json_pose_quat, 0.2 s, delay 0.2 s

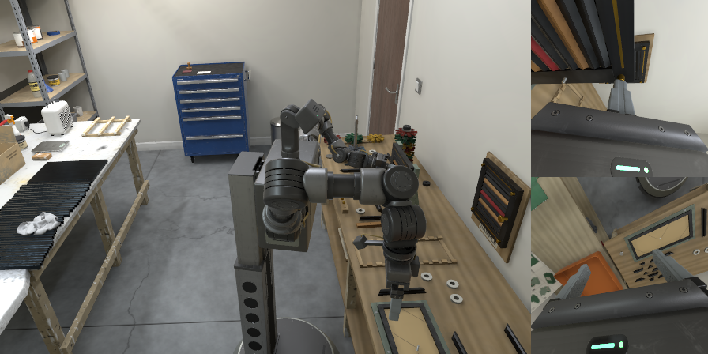R 373 -537 1280, 0 0 -100, 0 100 0, 110. L 483 469 1071, 98 -15 -13, 7 -33 94, 0. Base. Camera 264 -1261 2001, -21 84 -49, 98 21 -5
{"right": {"position": [0.373, -0.537, 1.280], "rotation": [0.002, 0.000, 1.000, 0.000], "gripper": 0.110}, "left": {"position": [0.483, 0.469, 1.071], "rotation": [0.427, 0.641, 0.392, 0.503], "gripper": 0.000}, "base": [0.000, 0.000, 0.000]}

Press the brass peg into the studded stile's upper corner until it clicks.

{"right": {"position": [0.377, -0.538, 1.278], "rotation": [0.000, 0.000, 1.000, 0.000]}, "left": {"position": [0.500, 0.470, 1.070]}}
